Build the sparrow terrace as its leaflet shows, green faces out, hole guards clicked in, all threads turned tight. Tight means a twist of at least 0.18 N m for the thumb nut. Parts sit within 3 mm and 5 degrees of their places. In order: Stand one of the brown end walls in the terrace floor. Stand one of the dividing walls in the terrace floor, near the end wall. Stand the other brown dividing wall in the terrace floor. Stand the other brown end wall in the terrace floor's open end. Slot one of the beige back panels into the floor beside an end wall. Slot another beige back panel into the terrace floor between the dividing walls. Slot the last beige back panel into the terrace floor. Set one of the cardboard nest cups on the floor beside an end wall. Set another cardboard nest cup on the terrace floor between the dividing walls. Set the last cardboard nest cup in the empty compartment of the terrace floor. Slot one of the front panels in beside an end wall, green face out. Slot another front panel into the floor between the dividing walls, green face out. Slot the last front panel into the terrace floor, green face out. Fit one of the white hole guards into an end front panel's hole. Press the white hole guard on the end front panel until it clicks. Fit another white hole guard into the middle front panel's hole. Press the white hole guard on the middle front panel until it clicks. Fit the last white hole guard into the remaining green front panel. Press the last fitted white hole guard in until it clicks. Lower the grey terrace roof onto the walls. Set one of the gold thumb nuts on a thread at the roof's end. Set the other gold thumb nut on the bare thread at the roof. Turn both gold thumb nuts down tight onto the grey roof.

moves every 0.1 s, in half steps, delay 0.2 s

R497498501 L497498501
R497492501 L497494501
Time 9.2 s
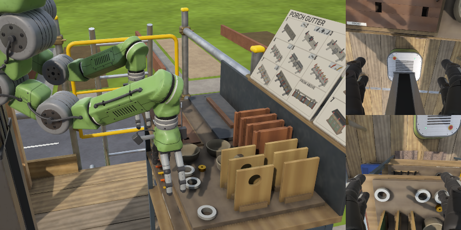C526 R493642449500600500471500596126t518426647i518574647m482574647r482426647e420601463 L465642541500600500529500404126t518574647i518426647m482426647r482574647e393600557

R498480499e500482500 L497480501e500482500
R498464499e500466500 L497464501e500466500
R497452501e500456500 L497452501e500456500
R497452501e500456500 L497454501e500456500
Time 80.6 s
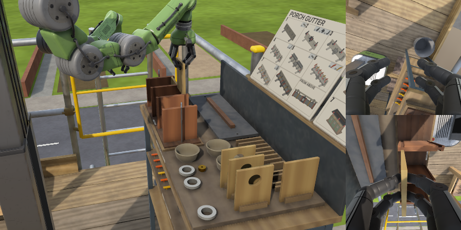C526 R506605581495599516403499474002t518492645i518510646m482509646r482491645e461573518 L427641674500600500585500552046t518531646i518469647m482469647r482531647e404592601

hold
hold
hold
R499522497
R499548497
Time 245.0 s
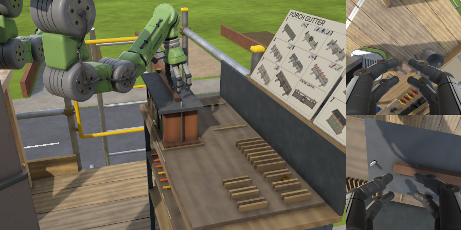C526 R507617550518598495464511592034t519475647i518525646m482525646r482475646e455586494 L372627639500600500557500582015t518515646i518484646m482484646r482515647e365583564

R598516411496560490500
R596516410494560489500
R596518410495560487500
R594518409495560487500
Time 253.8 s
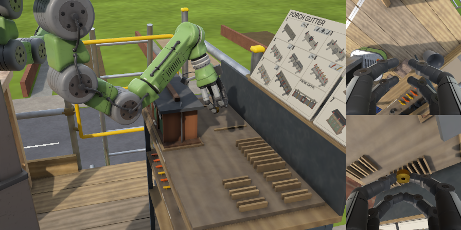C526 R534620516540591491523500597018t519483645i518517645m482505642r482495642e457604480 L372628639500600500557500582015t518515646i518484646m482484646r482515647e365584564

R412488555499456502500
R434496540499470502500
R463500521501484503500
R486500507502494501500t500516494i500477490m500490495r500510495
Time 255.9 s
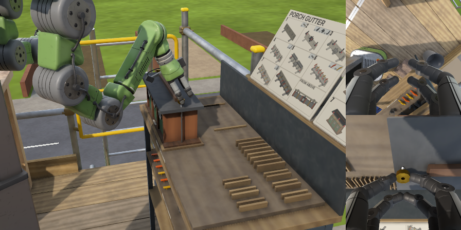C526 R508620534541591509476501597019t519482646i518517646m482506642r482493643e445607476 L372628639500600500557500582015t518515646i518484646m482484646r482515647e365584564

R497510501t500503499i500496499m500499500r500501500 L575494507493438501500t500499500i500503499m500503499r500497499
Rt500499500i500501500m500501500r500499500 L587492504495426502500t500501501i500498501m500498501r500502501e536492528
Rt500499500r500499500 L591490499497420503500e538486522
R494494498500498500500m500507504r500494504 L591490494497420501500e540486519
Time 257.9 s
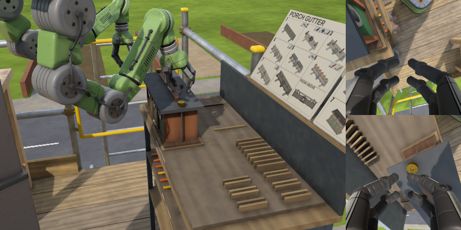C526 R507612534530594518407525527014t519485646i518514647m482515646r482485647e448602478 L442620636501600493401502513014t518515647i518485646m482485646r482514647e397576579

hold
R496498500494482498500 L521494496500478500500
R496500500489460495500e498482495 L550490490501454503500e518500508
R497502501485444494500 L573486487501436503500
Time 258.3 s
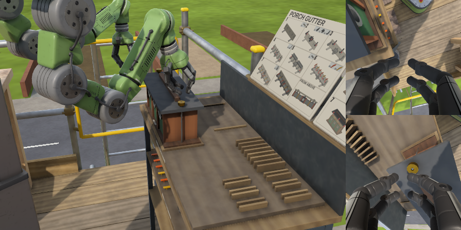C526 R507612534530594518407525526014t519485646i518514647m482515646r482485647e448602478 L443620636501600493401502511014t518515647i518485646m482485646r482514647e397576579

R497502501483434493500 L582484484500426504500
R496502500482428492500 L585484483501422503500
R496500500482426492500 L585486483504420502500
R496500500481428494500 L579494481506420502500
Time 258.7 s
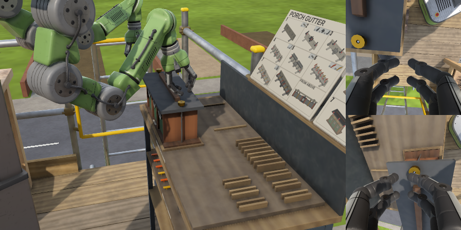C526 R507613535526595519406530482014t519485646i518514647m482515646r482485647e448599476 L459617633501600494407499463014t518515647i518485646m482485646r482514647e406574580

R494500500481428494500 L574504479506424502500
R494500500483428495500 L559512479506438502500
R494500498484426496500 L541516485504454500500
R496500498484426496500 L518512492503474499500
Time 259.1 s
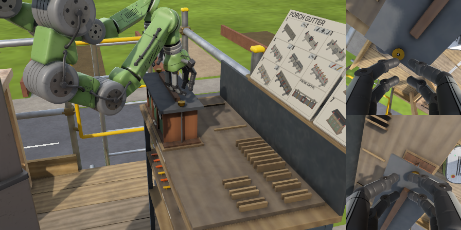C526 R507613535519596518436526428014t519485646i518514647m482515646r482485647e448593476 L478618629500600498445499417014t518515647i518485646m482485646r482514647e420568580

R494500498484426496500 L502504496
R492502499486426496500
R494502498486426496500
R495504496486426496500
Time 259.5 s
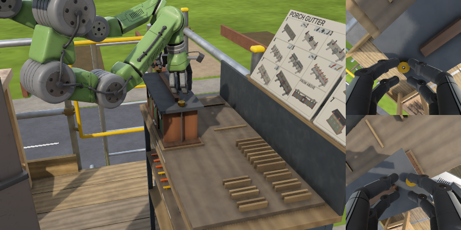C526 R506614535513598516478519404014t519485646i518514647m482515646r482485647e449589476 L481620628500600500455500411014t518515647i518485646m482485646r482514647e422567579

R495506496486426498500
R495508496487426501500e514482512 Le504494502
R493508495487426501500e515486515 Le504496502
R493514495486428503500e514486514 Le504496502
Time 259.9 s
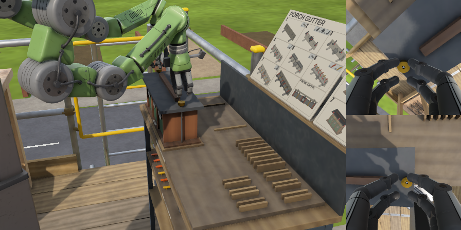C526 R505615534506599511538508408014t519485646i518514647m482515646r482485647e450583477 L481620628500600500455500411014t518515647i518485646m482485646r482514647e422567579

R493516497486434503500e516490518
R493514497488446502500
R494510498491462501500
R496504500496480500500
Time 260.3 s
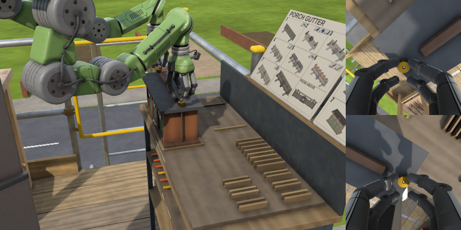C526 R505618533501600503574501432014t519485646i518514647m482515646r482485647e452581479 L481620629500600500455500411014t518515647i518485646m482485646r482514647e422568579

R496500500
hold
hold
hold
hold
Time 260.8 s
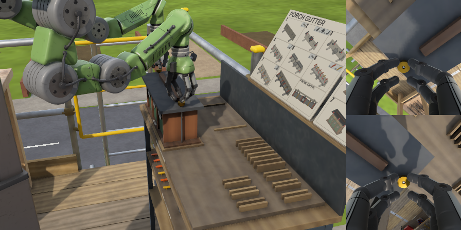C526 R504619533500600500582500442014t519485646i518514647m482515646r482485647e452579479 L481620629500600500455500411014t518515647i518485646m482485646r482514647e422568579

L493498497
L488498497
hold
hold
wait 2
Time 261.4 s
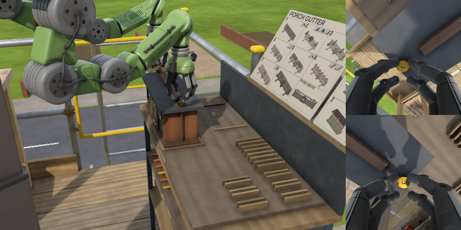C526 R504619533500600500582500442014t519485646i518514647m482515646r482485647e452579479 L481620628500600500455500411014t518515647i518485646m482485646r482514647e421569579

R496506498500494500500 L497504497502480501500
R496512498500488500500 L500512496502462501500
R498516499500488500500 L500514496500464500500
R498516499500492500500 L497514497500476500500
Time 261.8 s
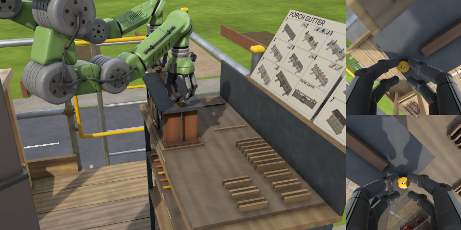C526 R504620533500600500583500445014t519485646i518514647m482515646r482485647e452580479 L481621628500600500463500407014t518515647i518485646m482485646r482514647e421569579

R496516498500496500500 L496514498500488500500
R496514498t500502500i500497500m500497500r500503500 L494514498t500497500i500502500m500502500r500497500
R496508498t500505500i500495500m500495500r500505500 L492508499t500495500i500505500m500505500r500495500
R496504500r500506500 L492504499t500495500
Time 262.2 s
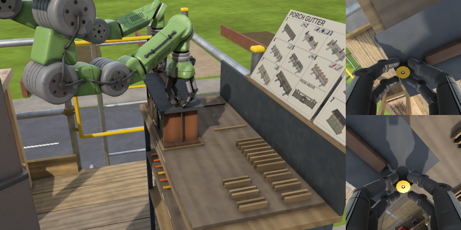C526 R505624533500600500586500449014t519485646i518514647m482515646r482485647e452582479 L482624628499600500478500402014t518515647i518485646m482485646r482514647e422569579

Rt499504500i500495500m500495500r500506500 Lt500495500i500505500m500505500r500495500
R496500500500508500500t499504500i500495500m500495500r500506500 L494500498500508500500t500495500i500505500m500505500r500495500
R496500498500548500500t500504500i500495500m500495500r500505500 L494500498500550500500t500495500i500505500m500505500r500495500
R496500498500594500500t500505500i500495500m500495500 L494498498500594500500i500505500m500505500r500496500
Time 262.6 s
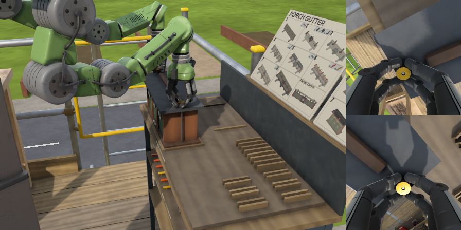C526 R505625533500600500586500449003t518490646i518509647m482510647r482491647e451583479 L482625628499600500478500403002t518509647i518490647m482490647r482509647e422569579

R496500498500618500500t500508496i500487494m500487494r500513494e508512508 L494498498500618500500t500487493i500520490m500519490r500480489e504492502
R496498500500622500500t500525485i500465476m500465476r500536475e506502507 L494498498500622500500t500472480i500539470m500537471r500460469e504494502
R496498498498622499500t500537471i500451453m500451453r500550452e506500507 L493498497500622500500t500459465i500552446m500550447r500447445e504494502
R496498498498622499500t500540467i500449447m500449447r500552445 L493496497500622500500t500461467m500549449r500449447
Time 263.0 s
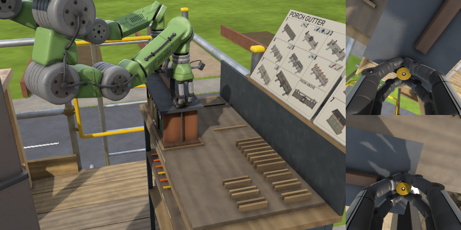C526 R505625533500600500524500403000t518494646i518504646m482506646r482495647e452585479 L482625628499600500415500448000t518504646i518494646m482496645r482506646e422569578

R496496498500622500500t500539468i500450448r500550447e507498505 L493496497498622499500i500551448m500549450r500449448e504490502
R496496498500622500500m500449448r500550447 L494496498498622499500
R496496498500622500500 L494494498500622500500
R496498500501622498500 L493496497500622500500
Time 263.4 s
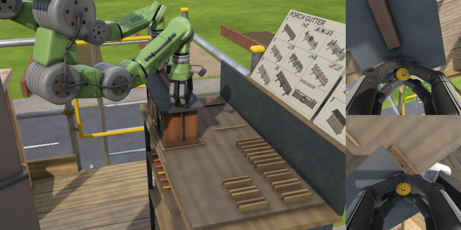C526 R505625533499600500448500414000t519495645i518504646m482505646r482497646e452585480 L482626628500600500403500523000t519503645i518494646m482497645r482505645e421570578

R498498499498622499500 L494496498500622500500
R498498499498622499500 L494496498500622500500t499464470m500547452
R498498499500622500500 L494498498500622500500
R496498498500620500500 L494498498500622500500
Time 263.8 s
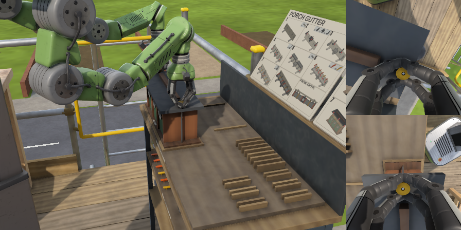C526 R505625533500600500401500487000t519495645i518504646m482506646r482497646e453589480 L482625628500600500457500590000t519500643i518494646m482498644r482505646e421569579

R496498498500622500500 L494496498500622500500
R496498498500622500500 L493498497500622500500
R496498498500622500500 L493498497500622500500i500552446
R496498498500622500500 L493498497500622500500
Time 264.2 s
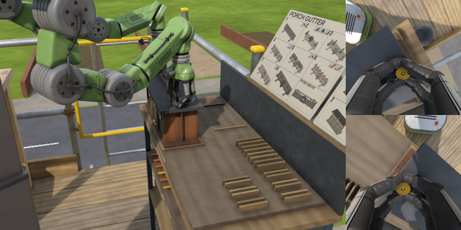C526 R505625533500600500428500569000t519495645i518504646m482506646r482497646e453591481 L482625628500600500544500590000t519500643i518493647m482499644r482505646e422567579

R496498498500622500500 L494498498500622500500
R496498498500622500500 L494498498500622500500
R496498498500622500500 L493498497500624500500
R496498498500622500500 L493498497500622500500m500546453r500448447
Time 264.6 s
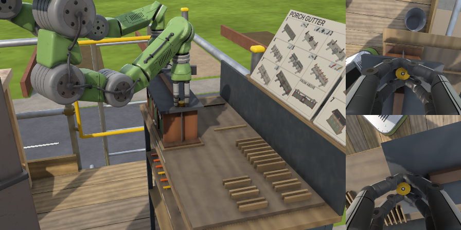C526 R505625533500600500509500600000t519495645i518504646m482506646r482497646e453591481 L482625628499600500598501522000t519500643i518493647m482499644r482506646e421565578

R496498498500622500500 L494498498498622499500r500448446
R496498498500622500500t499537469i500451449m500449449r500549448 L494498498498622499500t499466472i500552447m500545454r500448447
R496498498500622500500t499529479i500460465m500458465r500540465 L494498498500622500500t499475482i500544464m500536470r500457464
R496498498500606500500t500508495i500485490m500483490r500514490 L494498498500606500500t499496496i500519488m500511492r500482488
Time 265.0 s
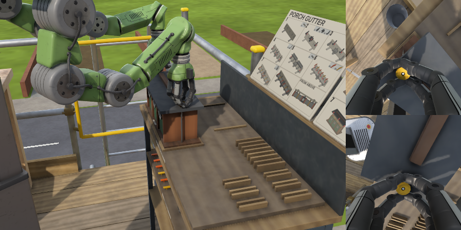C526 R505625533500600500583500555000t519495645i518504646m482506646r482497646e453590481 L482625628499600500578501437000t519500643i518493647m482499644r482506647e421563578

R496498498500524500500t500492501i500508500m500506500r500492500 L494498498500524500500t499512503i500496499m500490503r500505499
R496498498500432500500t500491502i500510501m500509501r500489501 L494498498501432498500t500513503i500493500m500487503r500507500
R496496498501386498500 L494496498501386498500r500508501
R496498500501378498500t500496501i500507502 L493498497500378500500t500505501m500490502r500507501
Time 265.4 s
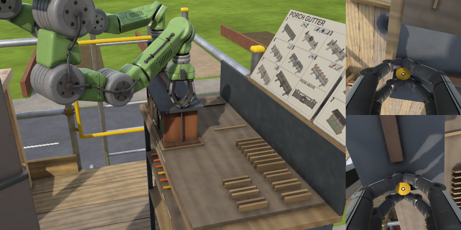C526 R505625533499600500596501527003t519490646i518508645m482509646r482492645e453589481 L482625628500600500555501417003t518510646i518491646m482494645r482508645e421561578

R496498500500378500500i500503501m500502500 L494500498500378500500m500496501
R496500500500380500500 L494500498501378498500i500499500r500501500
R496498498500380500500 L494498498501378498500
R496498498500378500500 L493498497500378500500m500501500
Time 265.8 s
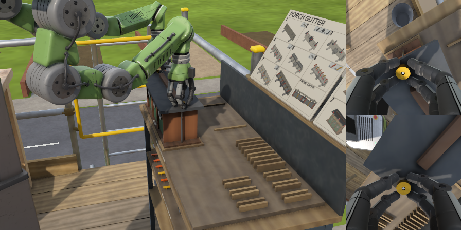C526 R505625533500600500549500587013t519486647i518514647m482514647r482486647e452586480 L482625628500600500598500480012t518514647i518486647m482485647r482515646e421564578

R496498498500378500500 L494496498500380500500
R496500498500378500500e505496504 L494498498500378500500e505494504
R496500498501380498500 L494500498500378500500
R497498501501380498500e506502507 L494500498500380500500e505492504
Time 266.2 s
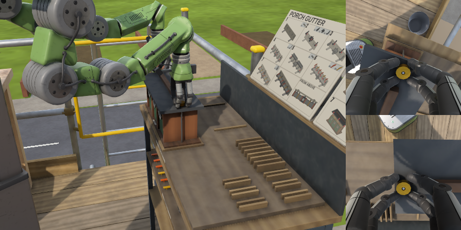C526 R504625532499600500452500588013t519486647i518514647m482514646r482486647e451582479 L482625628500600500569500572013t518514647i518486647m482486647r482515646e421567578

R496498500500378500500 L494498500500378500500
R496498500500378500500 L494498500500378500500
R496498498500378500500 L494496498500378500500
R496498498500378500500e510516508 L493498497500378500500e506494502
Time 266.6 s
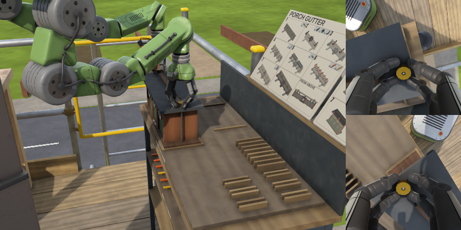C526 R505625533500600500404500528013t519486647i518514647m482514646r482486647e451582479 L482625628500600500498500600013t518514647i518486647m482486647r482515646e421567578

R496498498500378500500 L493498497500378500500
R497500501501378498500 L493500497500378500500
R496498500501378498500e507504505 L494498498503378499500e503494503
R494500498500378500500 L494498498502378501500
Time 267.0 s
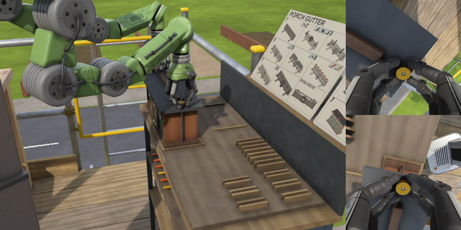C526 R505625533500600500418500443013t519486647i518514647m482514646r482486647e451582479 L481625628500600500421500561013t518514647i518486647m482486647r482515646e421568579

R496498498500378500500 L494498498500378500500
R496498498500380500500 L494498498501380498500
R496498498500378500500e510520508 L493500497501378498500e502498501
R497498501500378500500t500503500i500497500m500498500r500503500 L494498498501378498500t500497500i500503500m500503500r500498500
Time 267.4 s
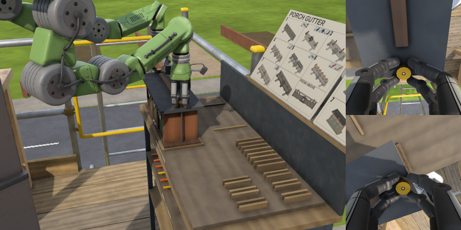C526 R505625533500600500494500400013t519486647i518514647m482514646r482486647e451580479 L482625628499600500403499476013t518514647i518486647m482486647r482515646e422568579

R497500501500378500500t500505500i500494500m500495500r500505500 L494498498500378500500t500495500i500506500m500505500r500495500
R496500498500386500500t500505500r500505500e505496504 L494496498500386500500t500495500m500505500e507490505
R496500498502428501500t500505500i500494500m500495500r500506500 L493498497500428500500t500495500i500506500m500505500r500495500
R496498498t500505500i500494500m500495500r500506500 L494498498501472498500t500495500i500506500m500506500r500495500
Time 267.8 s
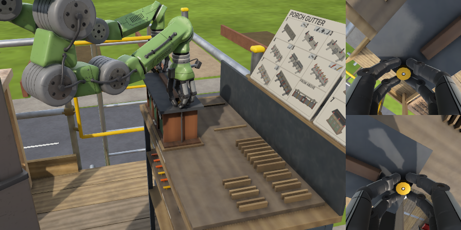C526 R505625533500600500580500440004t519490647i518510647m482511647r482489647e451581479 L482625628499600500467500406004t518510647i518490647m482489647r482511647e422569579

R496498498500496500500t500505500m500495500r500505500 Lt500495500m500506500r500495500
Rt500508497i500488495m500489496r500511495 Lt500499500i500502499m500502499r500499500
R496500500500508500500t500519489i500471482m500473484r500528483 L494498498500510500500t500495498i500508497m500507497r500494498
R496500500500550500500t500521487i500469479m500471481r500530480 L494498498500552500500m500507497
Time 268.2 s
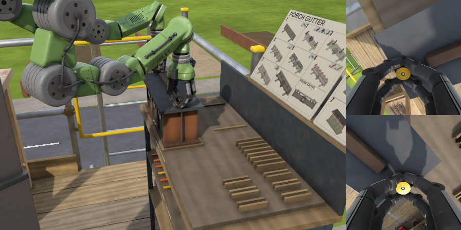C526 R505625533500600500586500449000t519493647i518507648m482507647r482493647e451581479 L482625628500600500479500402000t518507647i518493648m482493648r482508647e421569578

R496498498500594500500t500524484i500465475m500467476r500533476 L494498498500596500500t500489495i500517492m500515493r500485493
R496498498501618498500t499528481i500460469m500461471r500538470 L493500497500618500500t500478487i500533479m500531480r500469480e504492502
R496498498498622499500t499531477i500456463m500458465r500542464e508516508 L494498498500622500500t500467476i500546461m500543463r500455463e505492504
R496498500498622499500t499534474i500453457m500454459r500546459 L494498498500622500500t500462468i500551447m500549450r500450450
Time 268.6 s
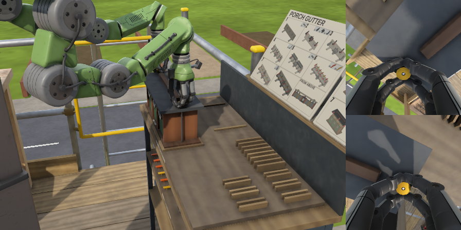C526 R505625533500600500545500411000t519496646i518505646m482505646r482496645e452585479 L482625628500600500428500430000t518505646i518495647m482496646r482507646e421569578

R496498500500622500500t500537469i500450450m500452452r500548452e508506508 L494498498500622500500t500461467i500552445m500549448r500449448
R496498498500622500500t500538468i500449447m500450449r500549449e505498504 L493496497500622500500t500462468e507484505
R496498498500622500500e505498504 L493496497500622500500m500548449e507486505
R496498498500622500500e507500505 L494498498500622500500e505492504
